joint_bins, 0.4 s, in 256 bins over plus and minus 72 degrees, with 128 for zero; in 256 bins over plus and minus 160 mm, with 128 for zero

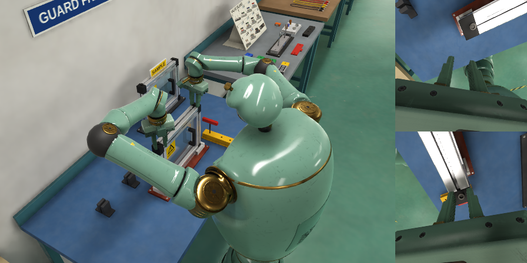R joints 101 32 -91 76 -121 111 90, 565 -196 305, 1 4 -100, 99 14 1, 22. L joints 127 30 -113 110 -94 91 -157, 425 119 344, 1 0 -100, -36 -93 -1, 28. Torso joints 357. Base. Camera -330 645 1201, 54 -52 -66, -70 -72 -1

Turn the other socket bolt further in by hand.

134 127 118 127 138 121 39 52 140 151 131 162 129 133 138 64 128 128 128 128
